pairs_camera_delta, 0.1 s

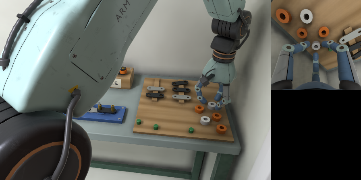R 248 35 721, 1 82 57, -27 -54 80, 37, tips 0 -27 146, 23 14 146, -23 13 146. Base. Camera 1326, -1 -82 -57

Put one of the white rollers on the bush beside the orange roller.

position x=+1 y=+7 z=+6 grip=-8 thumb thumb_x=+0 thumb_y=+5 thumb_z=+0 index index_x=-3 index_y=-2 index_z=+0 middle middle_x=+3 middle_y=-2 middle_z=+0 | base forward=+0 left=+0 turn_left=+0.0
